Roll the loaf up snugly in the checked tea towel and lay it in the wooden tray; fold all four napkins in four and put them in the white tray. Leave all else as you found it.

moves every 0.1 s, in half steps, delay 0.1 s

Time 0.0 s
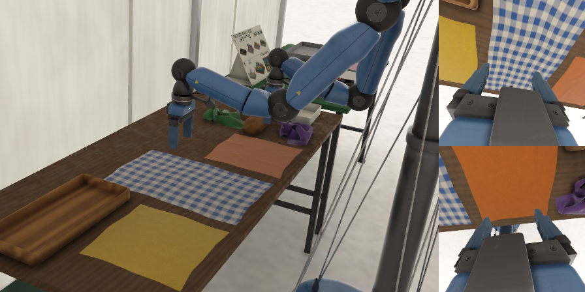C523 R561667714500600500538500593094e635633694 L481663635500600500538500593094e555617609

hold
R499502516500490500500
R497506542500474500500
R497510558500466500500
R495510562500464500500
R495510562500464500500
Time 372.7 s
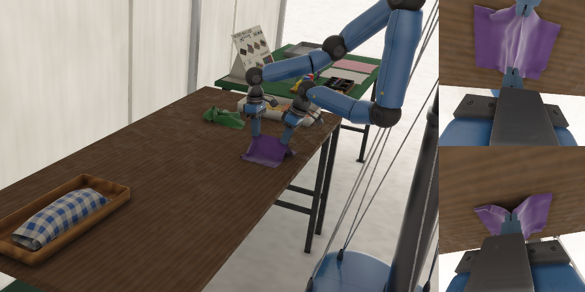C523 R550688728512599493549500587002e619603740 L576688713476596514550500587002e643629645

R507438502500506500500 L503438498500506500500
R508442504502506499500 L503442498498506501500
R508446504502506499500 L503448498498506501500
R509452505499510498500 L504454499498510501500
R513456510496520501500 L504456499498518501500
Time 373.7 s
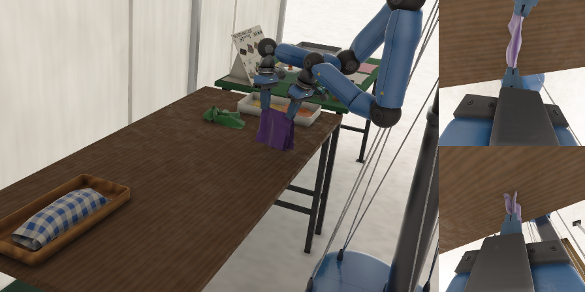C523 R559661734505599486574506567002e636616745 L579661713478596517575505566002e643629646

R534484524496530505500 L508482504496530505500
R535486526499530506500 L508486507498530507500
R536486527499530506500 L512488509498530507500
R539488528498530507500 L514488515498530507500
R542490528498530507500 L515488519498530507500
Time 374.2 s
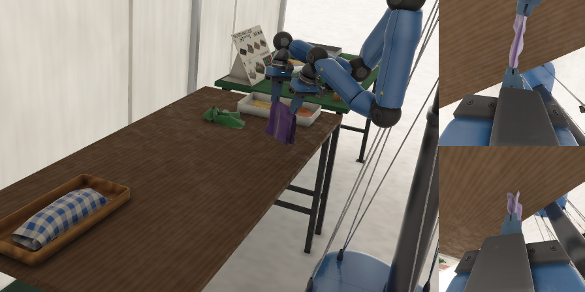C523 R569657741495599484590512542002e650623748 L581657714478595521590512542002e643629645

R543492530498530507500 L516490521498530507500
R545492528496530505500 L516492521498530507500
R546494527496528505500 L517494522498530507500
R548496526498528507500 L519496521498530507500
R550498525499530508500 L522496521498530507500
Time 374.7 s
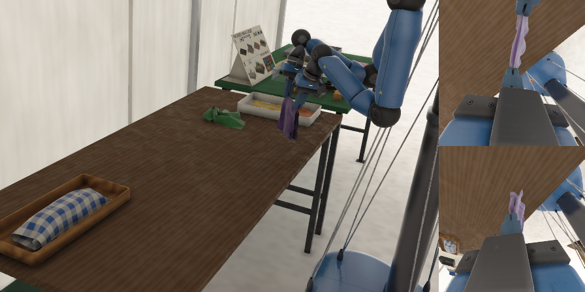C523 R581655749484597484597519515002e666628749 L586655720478594525597519514002e642629646

R553498522501532507500 L522498521501530507500
R556500520501532507500 L524498522502532509500
R560500519502532509500 L529500521502532509500
R565500518502532509500 L533500523502532509500
R566500517502532509500 L536500523502532509500
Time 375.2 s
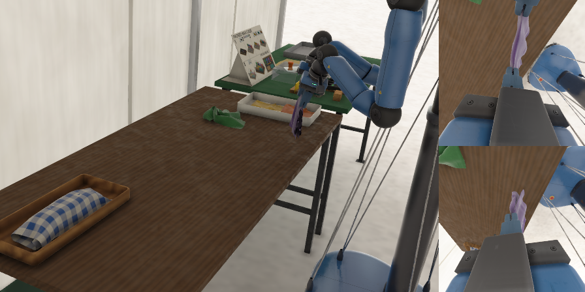C523 R597654755472596491595527486002e688629746 L593655726479593531595527485002e643629644

R569502515502532509500 L537500522502532509500
R573502512502532509500 L540502522502532509500
R561502511503526508500 L536502520503526508500
R532502505502514503500 L519502511502514503500
hold
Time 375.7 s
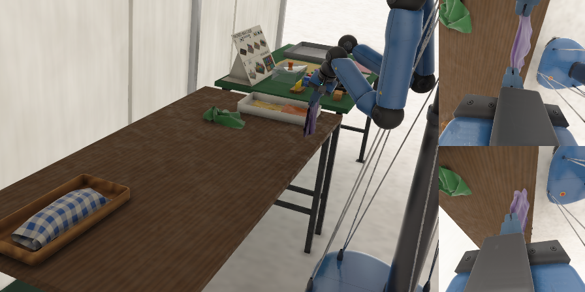C523 R615655759463593502586534462002e710625740 L603655732481590539585535461002e644629641

L497500500
L497500500
hold
hold
R503498500
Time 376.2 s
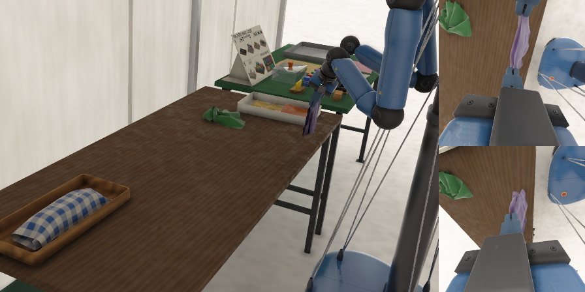C523 R614655759464593502586534461002e710625740 L602655732482590539585534460002e644629641

hold
hold
hold
hold
hold
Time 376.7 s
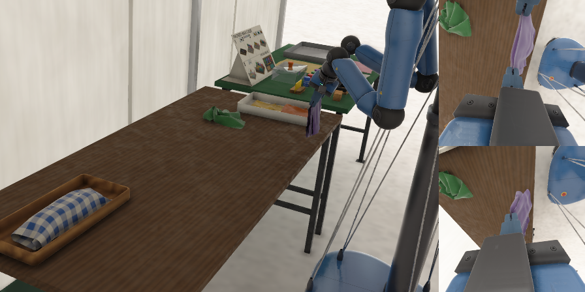C523 R615655759464593502586534461002e710625740 L602655732482590539585534461002e644629641

hold
hold
hold
hold
hold
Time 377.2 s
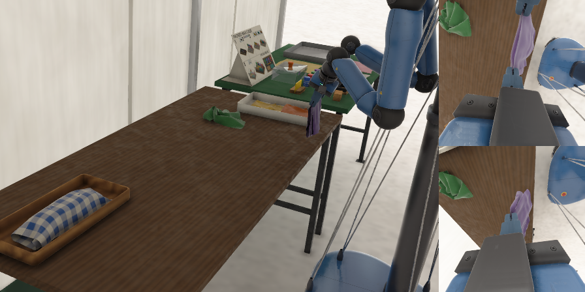C523 R615655759464593502586534461002e710625740 L602655732482590539585534461002e644629641

hold
hold
hold
hold
hold
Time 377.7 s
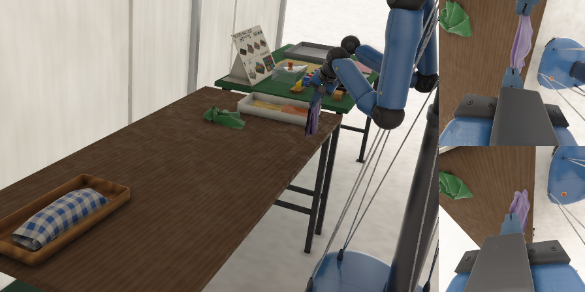C523 R615655759464593502586534461002e710625740 L602655732482590539585534461002e644629641

hold
hold
hold
hold
hold
